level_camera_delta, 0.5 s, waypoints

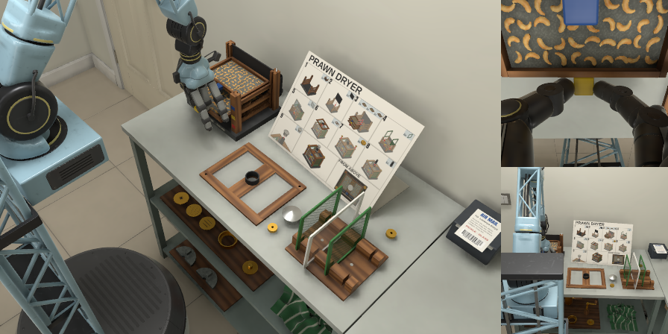R -167 966 1143, 3 100 2, 63 0 -78, 21, tips 0 -24 175, 30 101 173, 0 20 178, -30 96 176. Camera 1066, 0 74 67, 100 0 0

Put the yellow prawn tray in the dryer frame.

R515505515516527475513t500492500i500511493m500510500r500514492
